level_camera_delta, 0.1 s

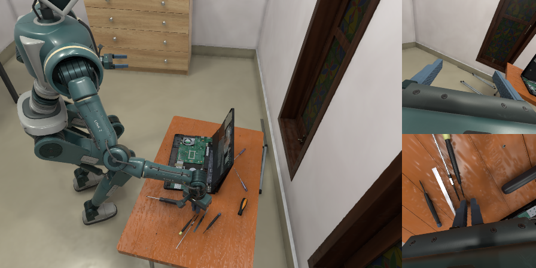R 33 1050 592, 0 100 -1, -82 0 57, 9. L -401 881 1452, 97 8 24, 25 -8 -96, 110. Base. Camera 1069, 4 71 70, 100 -5 0

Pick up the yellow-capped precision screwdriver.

R500506500500500500501 L500500500 B500500500
